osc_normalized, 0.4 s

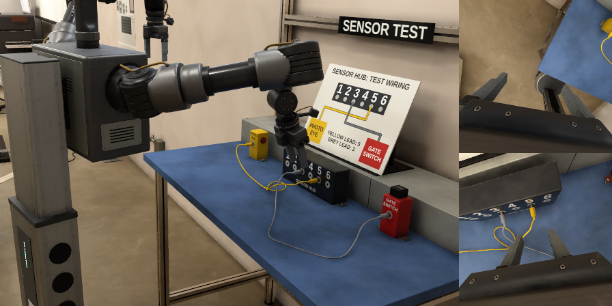R 544 -356 995, 34 -7 -94, -22 -98 0, 50. L 513 387 1235, 0 0 -100, 0 -100 0, 110. Base. Camera -560 -1304 1478, 62 72 -31, 76 -65 2

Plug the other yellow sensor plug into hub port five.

[-0.148, 0.028, 0.166, 0.000, -0.003, 0.004, 0.09, 0.000, 0.000, 0.000, 0.000, 0.000, 0.000, -1.00, 0.000, 0.000, 0.000]
